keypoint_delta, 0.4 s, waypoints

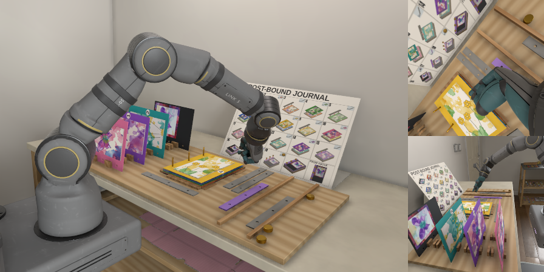R 122 323 960, -53 36 77, 49 87 -7, 0, tips 17 37 67, 14 40 105, 5 37 62. Base. Camera 1254, 1 28 96, 100 -5 0

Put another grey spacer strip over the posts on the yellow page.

R547486560476552446487543457t500500500i500501500m500500500 B500500500
